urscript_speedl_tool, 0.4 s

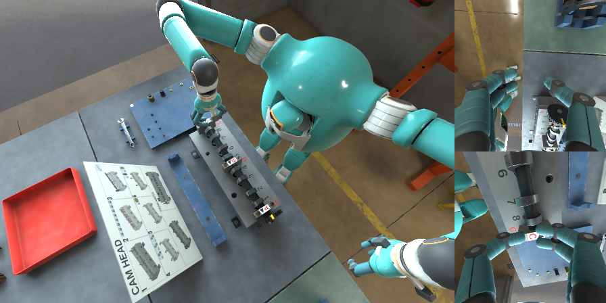R -71 648 415, -3 100 -2, -92 -4 -39, 15, tips 0 -16 130, 12 16 130, -12 16 130. L 340 594 -28, 1 100 0, -85 1 -53, 42, tips 0 31 145, 12 -29 146, -12 -29 147. Base. Camera 822, -1 91 41, 100 1 0

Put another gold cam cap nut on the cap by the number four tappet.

speedl(in_tool([-0.235, -0.014, 0.061, 0.03, 0.00, -0.03]), a=5) # right
rq_move(225) # right
set_thumb([0.000, 0.000, 0.000]) # right
set_index([0.000, 0.000, 0.000]) # right
set_middle([0.000, 0.000, 0.000]) # right
speedl(in_tool([0.000, 0.000, 0.000, 0.00, 0.00, 0.00]), a=5) # left
rq_move(169) # left
set_thumb([0.000, 0.000, 0.000]) # left
set_index([0.000, 0.000, 0.000]) # left
set_middle([0.000, 0.000, 0.000]) # left
set_base([0.000, 0.000, 0.000])
